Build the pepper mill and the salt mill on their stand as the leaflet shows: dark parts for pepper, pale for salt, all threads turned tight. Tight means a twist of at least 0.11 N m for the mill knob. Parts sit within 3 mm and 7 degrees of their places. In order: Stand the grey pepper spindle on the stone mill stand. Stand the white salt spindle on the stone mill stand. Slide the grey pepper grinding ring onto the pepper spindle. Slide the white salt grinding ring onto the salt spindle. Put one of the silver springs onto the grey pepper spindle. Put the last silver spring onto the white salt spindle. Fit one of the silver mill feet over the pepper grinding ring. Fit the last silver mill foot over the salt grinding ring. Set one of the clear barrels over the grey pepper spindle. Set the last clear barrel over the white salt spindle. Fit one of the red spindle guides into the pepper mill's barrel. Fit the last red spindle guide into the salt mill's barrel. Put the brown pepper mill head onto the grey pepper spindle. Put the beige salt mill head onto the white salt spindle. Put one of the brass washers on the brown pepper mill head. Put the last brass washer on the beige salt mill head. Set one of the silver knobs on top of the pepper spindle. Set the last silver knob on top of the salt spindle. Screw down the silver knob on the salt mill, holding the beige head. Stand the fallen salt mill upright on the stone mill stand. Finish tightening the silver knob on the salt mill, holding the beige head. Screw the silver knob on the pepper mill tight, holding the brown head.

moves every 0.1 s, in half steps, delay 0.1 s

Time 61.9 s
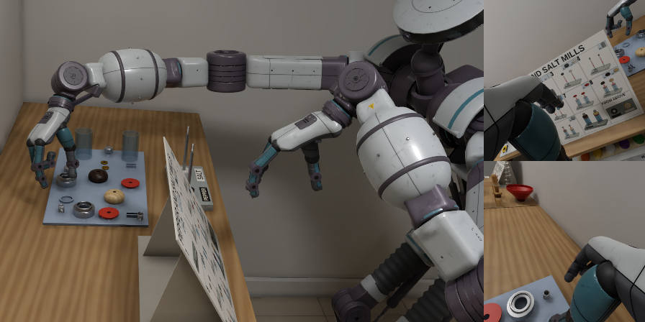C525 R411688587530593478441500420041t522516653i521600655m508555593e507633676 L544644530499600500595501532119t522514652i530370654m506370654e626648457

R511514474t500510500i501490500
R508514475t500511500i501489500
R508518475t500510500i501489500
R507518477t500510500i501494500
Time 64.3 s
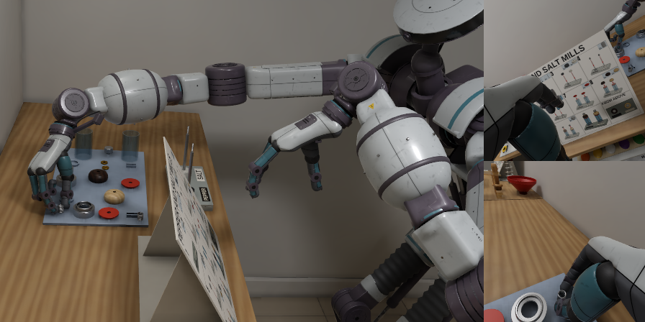C525 R415702577530593478441500420003t521542653i524576655m509554593e508641670 L544644530499600500595501532119t522514652i530370654m506370654e626648457

Rt501500500i500499500
Rt501504499i501497499m500500498
Rt501507498i501493498m500499496
R500494500t500505498i501495498
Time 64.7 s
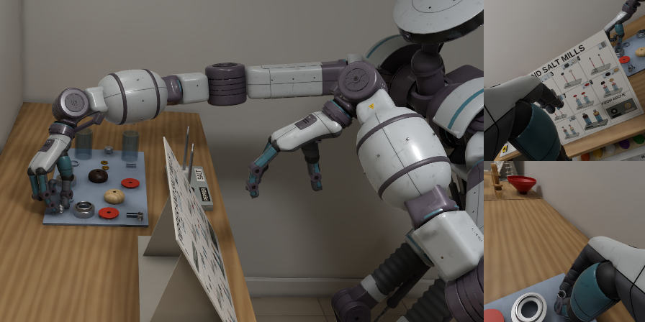C525 R415702577530593478441500420002t522542653i524574655m509554592e508641670 L544644530499600500595501532119t522514652i530370654m506370654e626648457

R500480500t500503499i500497499m500500496e500484509
R509458504m500500496e496472530
R521434511m500500496
R542422523m500500497
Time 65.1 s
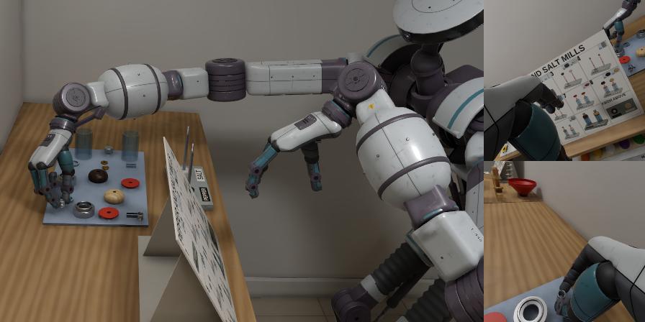C525 R415698578530593478441500420001t521543653i524574654m509554588e507638672 L543644530499600500595501532119t522514652i530370654m506370654e626648457

R563424536500496500500t500504499m500501497
R578434546498492499500t501505499i501495499m500501497e514472615
R588444549498490499500t501506499m500500497e521474614
R591452550498488499500t501507498i501493498m500500497e525478607
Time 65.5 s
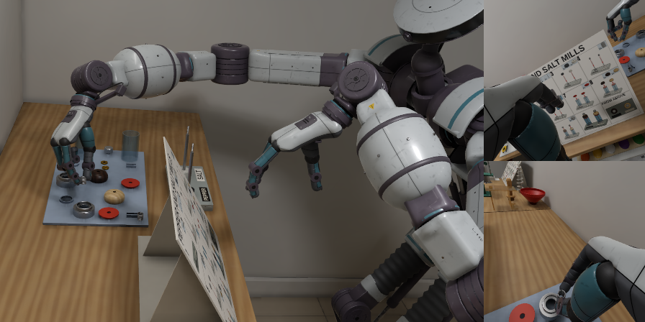C525 R429682585530593479443500418001t521543653i524574654m509555583e509632692 L544644530499600500595501532119t522514652i530370654m506370654e626648457

R593458551499486497500t501508498m500501497e529482598
R595462552499484497500i501492498
R595462552499484497500m500501498
R595464552501482498500
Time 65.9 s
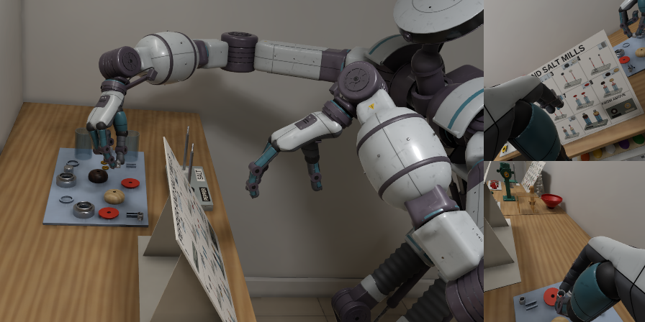C525 R447674595531593481451499413001t521544653i524574655m509556580e514627713 L544644530499600500595501532119t522514652i530370654m506370654e627648457

R594464554502482496500e536486574
R595464552500484496500e536484570
R595462552499484497500e539484569
R591464550499486497500e538488562
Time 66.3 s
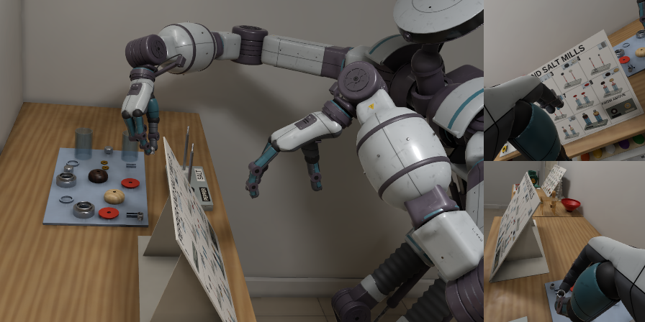C525 R464667605533593485459500409001t521544653i524574655m509556579e522625728 L543644530499600500595501532119t522514652i530370654m506370654e626648457

R584466547501488498500e538488557
R570472540501490498500e534490548
R553480529501492498500e524492532
R533486519
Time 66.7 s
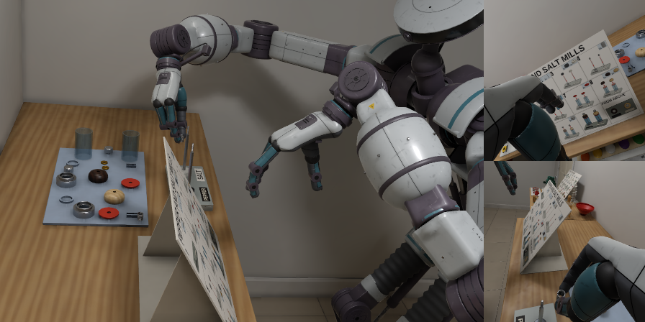C525 R482660615534593488467500406001t521544653i524574655m509556579e530622741 L544644530499600500595501532119t522514652i530370654m506370654e626648457

hold
R504500502t501505499i501495499
Rt500503499i500497499m500499501
Rm500499503
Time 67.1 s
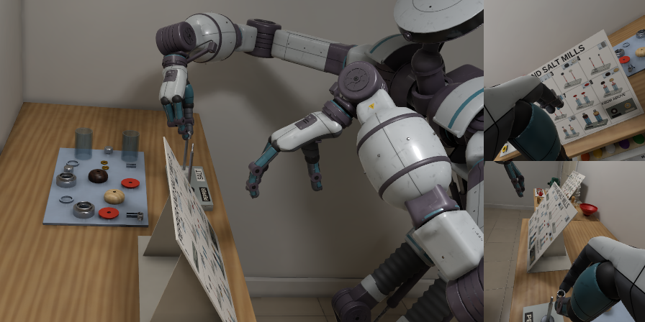C525 R485659616535593488468500405001t521543653i524574655m509556579e532622744 L544644530499600500595501532119t522514652i530370654m506370654e627648457

hold
R503500499m500500503
R506500496
R513502493
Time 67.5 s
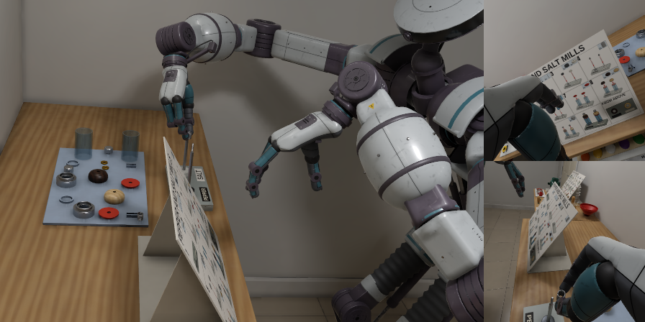C525 R486659616535593488468500405001t521543653i524574655m509555582e532622744 L544644530499600500595501532119t522514652i530370654m506370654e627648457

R516502490
R515500492
R509500496
R504504497
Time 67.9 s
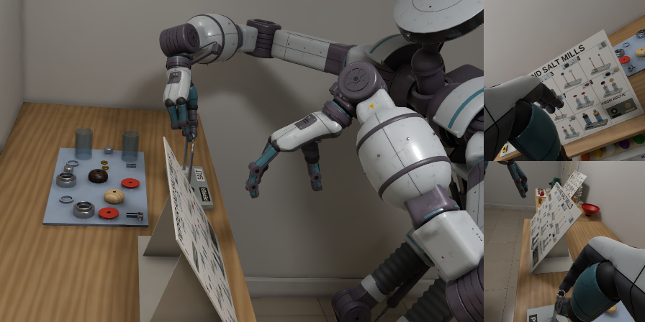C525 R488659615535593488468500405001t521543653i524574655m509555583e532622744 L544644530499600500595501532119t522514652i530370654m506370654e627648457

R501508498
R500512500
R500516500
R500520500
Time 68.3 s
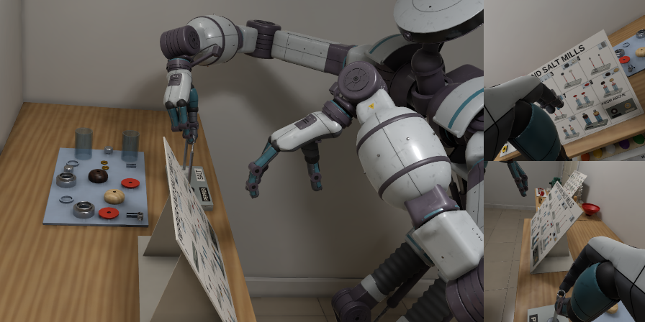C525 R489661615535593488468500405001t521543653i524574655m509555583e532623744 L543644530499600500595501532119t522514652i530370654m506370654e627648457

R500524500
R500530500
R500540500
R501550498e502514501
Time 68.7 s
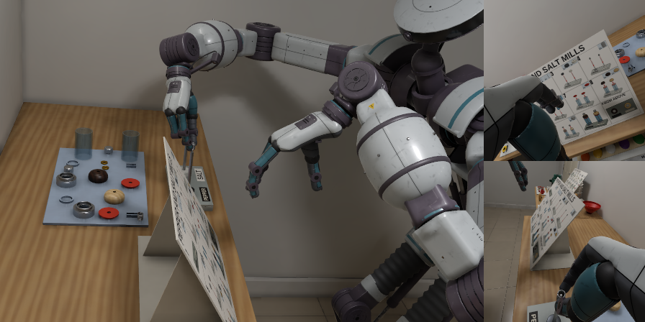C525 R489666614535593488468500405001t521543653i524574655m509555583e532624744 L544644530499600500595501532119t522514652i530370654m506370654e627648457

R501560498e502514501
R502570501e501520498
R500574500e504524502
R500574500e503526499
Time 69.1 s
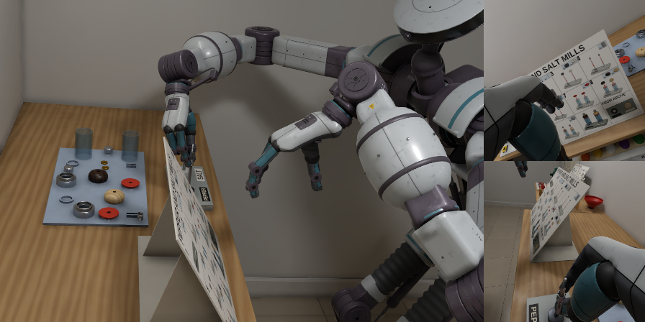C525 R489679614535593489468500405001t521543653i524574655m509555583e533628744 L544644530499600500595501532119t522514652i530370654m506370654e626648457

R500566500e503524499
R500550500e501518498
R501536498e499510497
R501522498
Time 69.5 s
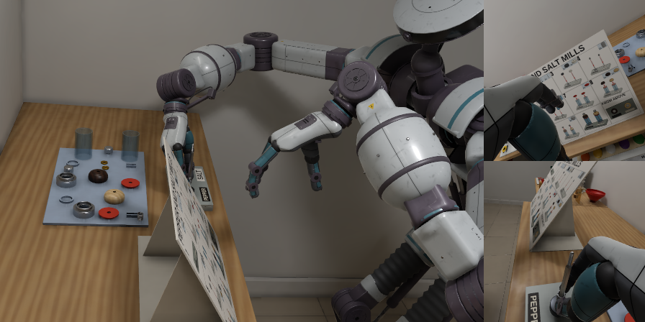C525 R489691614536593488468500405001t521543653i524574655m509555583e533632744 L543644530499600500595501532119t522514652i530370654m506370654e626648457

R500516500
R500512500
R500510500
R500506500
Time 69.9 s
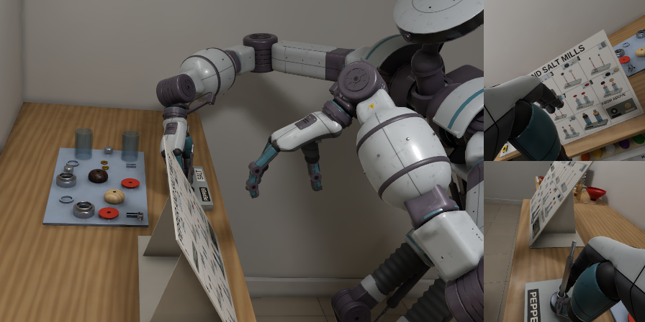C525 R489694614535593488468500405001t521543653i524574655m509555583e533634743 L544644530499600500595501532119t522514652i530370654m506370654e626648457

hold
Rt501504499m500500501
hold
hold
Rt501502500i500498500
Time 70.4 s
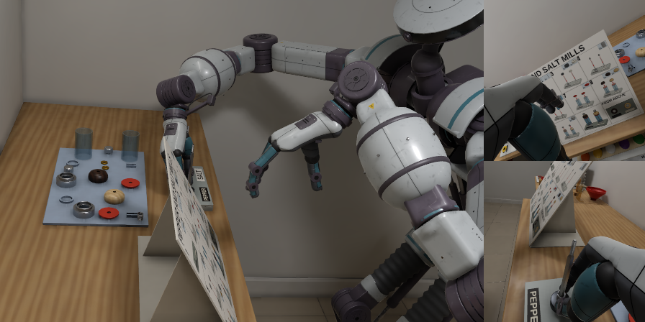C525 R489694614535593488468500405001t521543653i524574655m509555584e533634743 L544644530499600500595501532119t522514652i530370654m506370654e626648457

Rt499500500i500499500m500500499
Rt500499500i500501500
hold
Rt501499500i500502500
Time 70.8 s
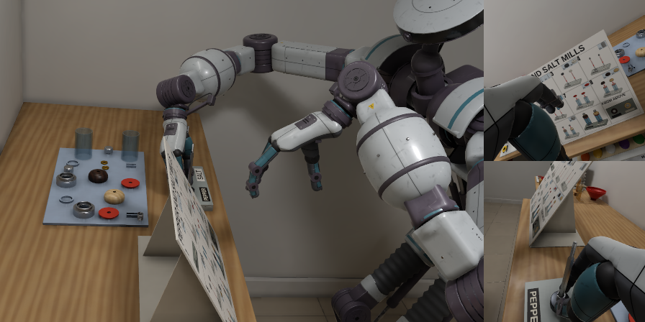C525 R489694614535593488468500405003t521541653i524574655m509555583e533634743 L544644530499600500595501532119t522514652i530370654m506370654e626648457

Ri500502500
Rt500495500i499505500m500500501
Rt500494500m500499504
Ri499504500m500498505
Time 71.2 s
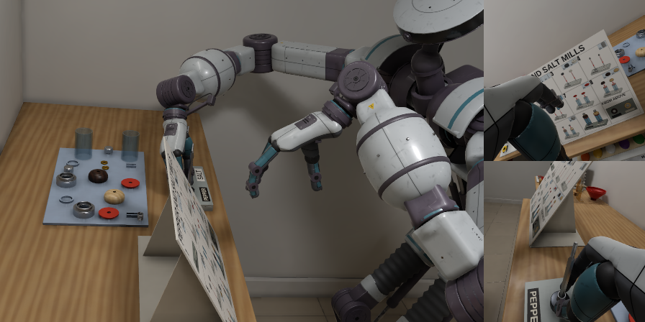C525 R489695614535593488468500405008t521538653i524578655m509555583e533634743 L544644530499600500595501532119t522514652i530370654m506370654e626648457

Rm500499505
R500488500t501500500m500499504
R500466500m500500503
R500434500m500500503
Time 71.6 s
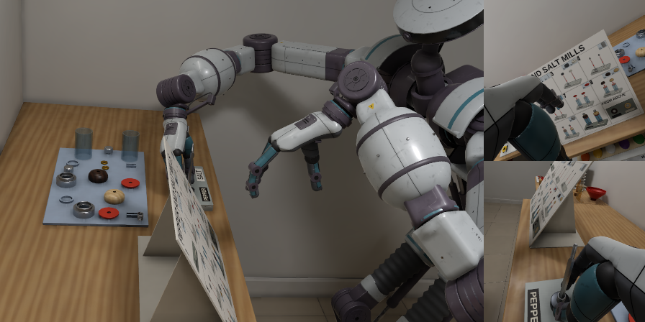C525 R489694614535593488468500405012t521535653i523581655m509553589e533634743 L544644530499600500595501532119t522514652i530370654m506370654e626648457

R502408501e498466504
R500390500m500501502e496460500
R500384500e496458500
R497386496e489462490
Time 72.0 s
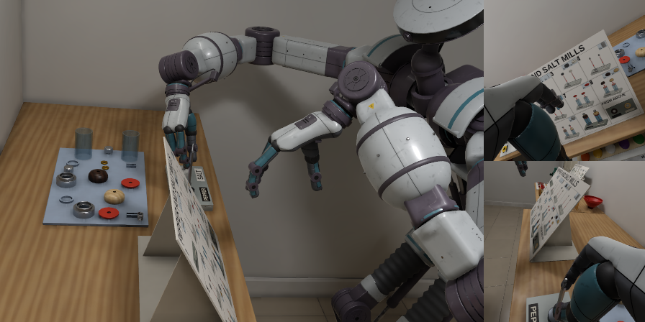C525 R489674614535593488468500405012t522535653i523581655m509554592e533628744 L544644530499600500595501532119t522514652i530370654m506370654e626648457

R488392489e484464483
R469428473e472478466
R446490452e460498446
R430544440e451518428
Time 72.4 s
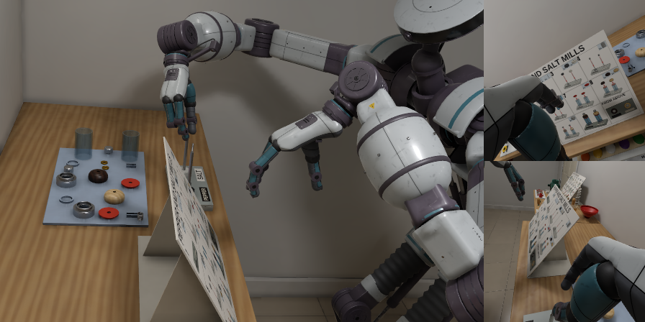C525 R485656611535593488468500405012t522535653i523581655m509554592e530621741 L544644530499600500595501532119t522514652i530370654m506370654e626648457

R426570438500502500500e455528428
R430580443500504500500e464534435
R436584445499504502500e466534434
R438584446499504502500e469536433
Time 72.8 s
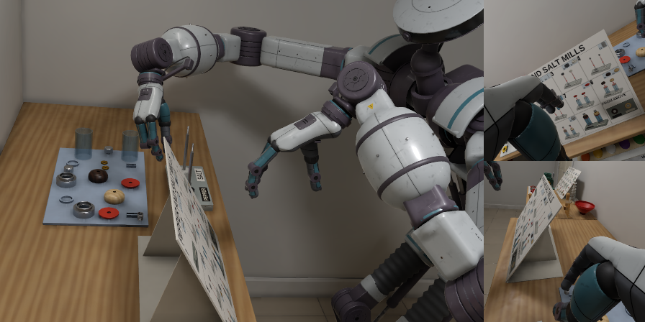C525 R471670599536593488467501406012t522535653i523581655m509554593e521626727 L543644530499600500595501532119t522514652i530370654m506370654e626648457

R437582443499504502500e471536429
R444574452499504502500e476534436
R456560462e483526449
R471538477
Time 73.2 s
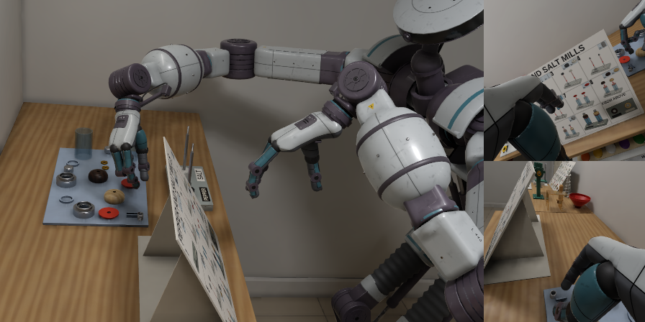C525 R461683589536592487466500406012t522535653i523581655m509554593e515633713 L544644530499600500595501532119t522514652i530370654m506370654e626648457

hold
R498506499
hold
hold
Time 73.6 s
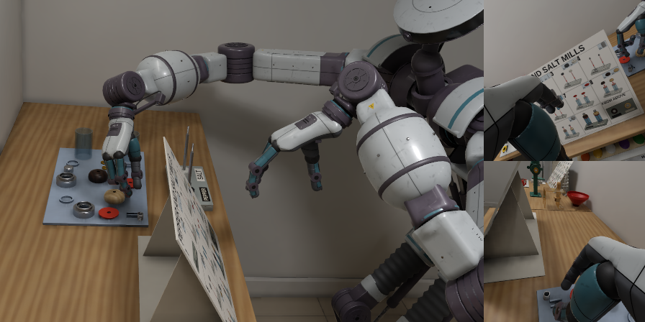C525 R457688586535593487465500406012t522535653i523581655m509554593e514635708 L544644530499600500595501532119t522514652i530370654m506370654e626648457

R511510488
R522520473
R531534464
R529538465
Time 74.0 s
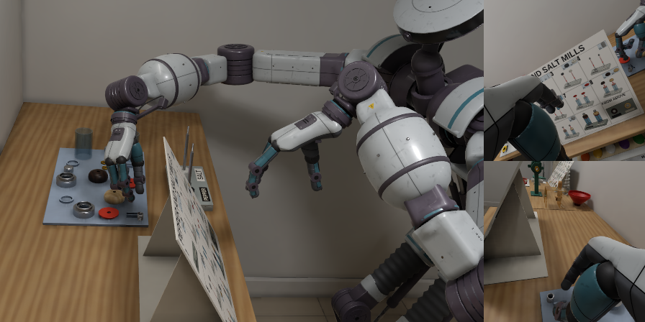C525 R460691583535593487465500406012t522535653i523581655m509554593e514636708 L544644530499600500595501532119t522514652i530370654m506370654e626648457

R519542476
R511540488
R504536497e501510498
R500530500
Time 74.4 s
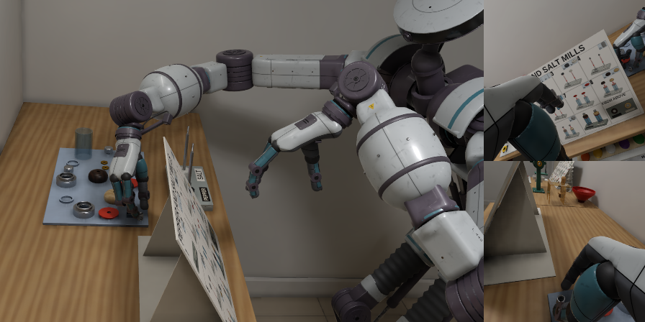C525 R463699579535593487465500406012t522535653i523581655m509554593e514640706 L544644530499600500595501532119t522514652i530370654m506370654e626648457

hold
R500506500
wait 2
Rt499501500i500499500
Rt500504500i501495500
hold
